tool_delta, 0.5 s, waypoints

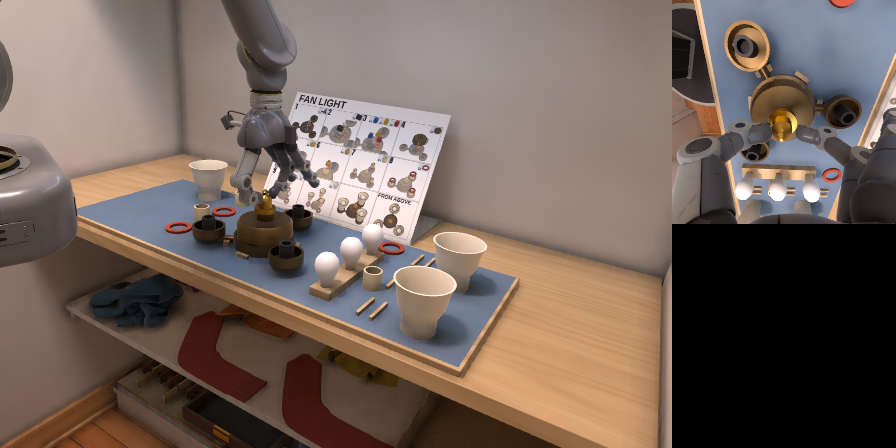R -118 327 913, 0 100 0, 53 0 85, 28, tips 0 -27 158, 30 125 157, 0 25 160, -30 125 157. Base. Camera 440, 2 38 93, 100 -6 0

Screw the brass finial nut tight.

R500500500500500488496t500503500i500500500m500497500r500500500 B500500500
